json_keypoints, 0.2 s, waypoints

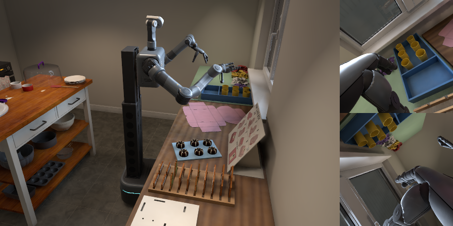R 676 66 375, 95 26 19, -19 93 -30, 96, tips 17 -13 122, 29 106 123, 6 107 125, -18 107 121. L 413 469 309, 0 0 -100, -100 0 0, 96, tips 17 13 122, 29 -106 123, 6 -107 125, -18 -107 121. Base. Camera 360 -1839 891, -8 90 -44, 99 10 2
{"right": {"points": [562.0, 35.1, 352.1, 686.9, 11.8, 392.1, 664.5, 120.2, 357.5], "thumb": [17.0, -12.8, 121.9], "index": [29.1, 106.0, 123.5], "middle": [5.6, 107.0, 124.6], "ring": [-18.0, 106.8, 121.1]}, "left": {"points": [413.2, 469.4, 429.1, 355.1, 469.5, 309.1, 471.1, 469.4, 309.0], "thumb": [16.9, 12.7, 121.9], "index": [29.1, -106.1, 123.5], "middle": [5.6, -107.0, 124.6], "ring": [-18.0, -107.0, 121.0]}, "base": [0.0, 0.0, 0.000]}

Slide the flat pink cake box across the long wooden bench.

{"right": {"points": [559.2, 28.8, 356.3, 688.2, -3.3, 366.3, 665.6, 106.4, 336.0], "thumb": [16.8, -12.7, 121.9]}, "left": {"points": [412.9, 470.3, 429.1, 354.8, 470.3, 309.1, 470.8, 470.2, 309.1]}}
